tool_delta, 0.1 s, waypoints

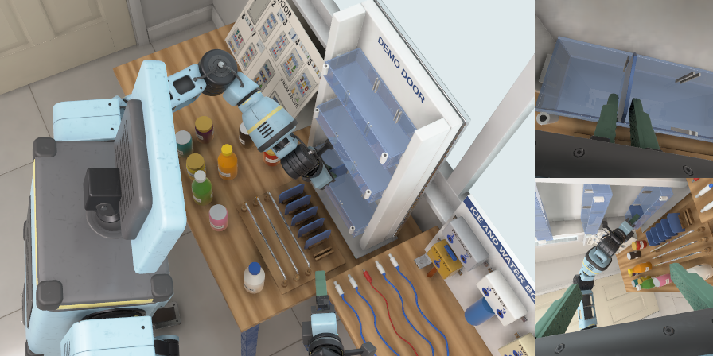R 163 1289 342, 3 46 89, 15 88 -46, 110. L 235 1583 779, 51 82 26, 45 0 -89, 16. Base. Camera 1712, 3 90 43, 100 -4 0

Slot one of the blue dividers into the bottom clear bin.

R499501501499500500500 L499500500500500499502 B500500500
